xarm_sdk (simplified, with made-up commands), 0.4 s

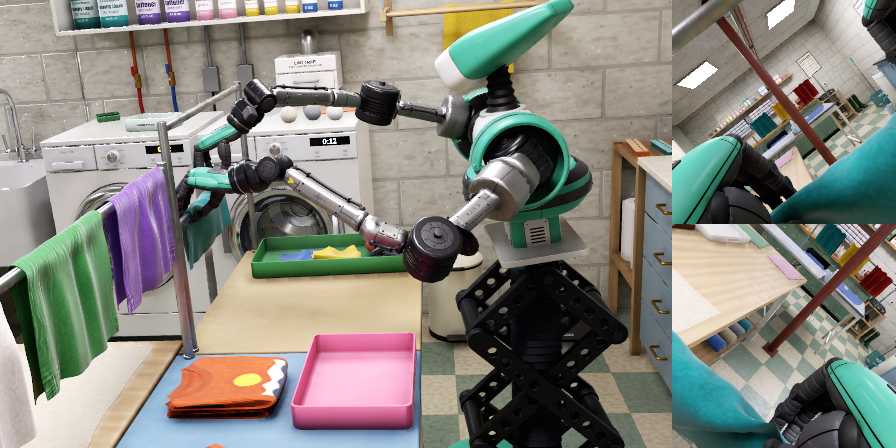R 702 60 279, 12 2 -99, 99 11 12, 2, tips 16 35 124, 21 53 125, 3 51 125, -12 50 121, -28 49 110. L 712 256 268, 59 -15 -79, -77 20 -61, 13, tips 16 -30 125, 21 -60 128, 3 -57 128, -13 -54 124, -27 -49 109. Base. Camera 330 1751 675, 6 -96 -29, -100 -4 -8
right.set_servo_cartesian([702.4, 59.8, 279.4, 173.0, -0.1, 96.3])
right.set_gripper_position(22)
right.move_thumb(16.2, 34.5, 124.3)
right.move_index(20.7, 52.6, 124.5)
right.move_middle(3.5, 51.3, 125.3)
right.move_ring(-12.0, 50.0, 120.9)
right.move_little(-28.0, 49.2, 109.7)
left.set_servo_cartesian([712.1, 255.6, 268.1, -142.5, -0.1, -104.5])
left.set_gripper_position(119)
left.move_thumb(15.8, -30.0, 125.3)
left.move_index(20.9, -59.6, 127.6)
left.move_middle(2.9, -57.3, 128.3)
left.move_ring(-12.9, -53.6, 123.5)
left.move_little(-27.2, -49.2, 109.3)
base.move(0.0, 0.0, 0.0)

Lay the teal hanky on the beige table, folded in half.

right.set_servo_cartesian([699.3, 58.9, 282.2, 173.0, 0.0, 96.3])
right.set_gripper_position(0)
right.move_thumb(16.2, 45.9, 120.8)
right.move_index(20.8, 47.5, 122.6)
right.move_middle(4.4, 47.3, 123.3)
right.move_ring(-12.0, 50.2, 120.9)
right.move_little(-27.8, 49.6, 109.6)
left.set_servo_cartesian([703.9, 257.3, 279.0, -142.1, -0.1, -104.3])
left.set_gripper_position(0)
left.move_thumb(15.9, -43.4, 121.5)
left.move_index(20.2, -46.3, 123.3)
left.move_middle(4.0, -47.1, 123.5)
left.move_ring(-12.3, -47.7, 121.1)
left.move_little(-27.0, -49.8, 109.1)
base.move(-0.5, 0.0, 0.0)
